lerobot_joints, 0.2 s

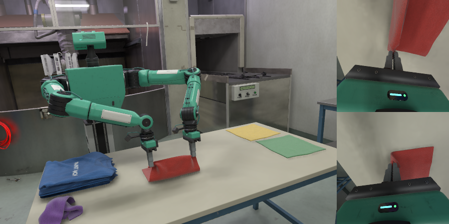R joints 85 -1 -108 73 -98 70 -6, 611 107 893, 13 -1 -99, -99 11 -13, 3. L joints 90 50 -115 92 84 -59 -52, 637 333 892, 13 -2 -99, -99 10 -13, 4. Torso joints 702. Base. Camera 1546 -249 1383, -87 44 -23, 46 88 -7
{"right_j1.pos": 85.1, "right_j2.pos": -0.9, "right_j3.pos": -108.4, "right_j4.pos": 73.3, "right_j5.pos": -97.8, "right_j6.pos": 69.9, "right_j7.pos": -6.1, "right_grip.pos": 3, "left_j1.pos": 90.3, "left_j2.pos": 50.0, "left_j3.pos": -114.6, "left_j4.pos": 91.8, "left_j5.pos": 84.2, "left_j6.pos": -59.4, "left_j7.pos": -51.6, "left_grip.pos": 4, "t1.pos": 701.5, "forward.pos": 0.0, "left.pos": 0.0, "turn_left.pos": 0.0}

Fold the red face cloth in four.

{"right_j1.pos": 87.3, "right_j2.pos": -1.1, "right_j3.pos": -111.9, "right_j4.pos": 80.0, "right_j5.pos": -103.8, "right_j6.pos": 68.1, "right_j7.pos": 3.2, "right_grip.pos": 3, "left_j1.pos": 90.6, "left_j2.pos": 54.2, "left_j3.pos": -115.9, "left_j4.pos": 99.0, "left_j5.pos": 75.4, "left_j6.pos": -54.4, "left_j7.pos": -44.9, "left_grip.pos": 4, "t1.pos": 701.3, "forward.pos": -0.2, "left.pos": 0.1, "turn_left.pos": 0.0}
